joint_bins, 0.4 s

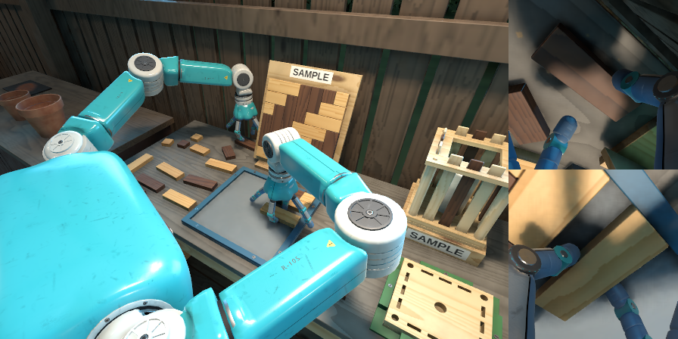R joints 100 34 -77 94 98 -87 -118, 448 -37 25, 0 0 -100, -94 -33 0, 32, tips 0 -23 124, 89 0 114, 0 23 124, -89 0 115. L joints 108 58 -106 67 -60 77 38, 594 319 48, 1 -6 -100, 97 25 0, 43, tips 0 28 123, 96 0 109, 0 -28 123, -92 0 112. Torso joints 292. Base. Camera 84 -448 588, 45 65 -60, 81 -59 -4

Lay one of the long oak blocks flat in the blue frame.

128 128 128 128 128 128 128 85 128 121 129 128 128 128 128 134 129 128 128 128 128 128 128 128 128 128 128 87 128 128 128 128 128 128 128 128 128 128 128 128 128 128 128 128
